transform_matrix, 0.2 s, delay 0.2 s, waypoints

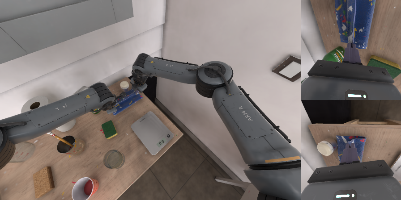R 679 -120 948, 26 11 -96, -86 -43 -28, 2. L 625 69 950, 42 7 -90, -90 -7 -43, 2. Camera 224 -27 1561, 49 -21 -85, -39 -92 0
right matrix: 0.448 -0.856 0.259 0.679 -0.894 -0.433 0.113 -0.120 0.015 -0.282 -0.959 0.948; gripper: 0.002
left matrix: 0.090 -0.901 0.425 0.625 -0.995 -0.066 0.072 0.069 -0.037 -0.429 -0.902 0.950; gripper: 0.002

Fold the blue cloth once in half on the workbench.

right matrix: 0.295 -0.898 0.325 0.713 -0.955 -0.281 0.092 -0.111 0.009 -0.338 -0.941 0.915; gripper: 0.000
left matrix: 0.256 -0.826 0.503 0.661 -0.967 -0.214 0.141 0.079 -0.008 -0.522 -0.853 0.917; gripper: 0.000
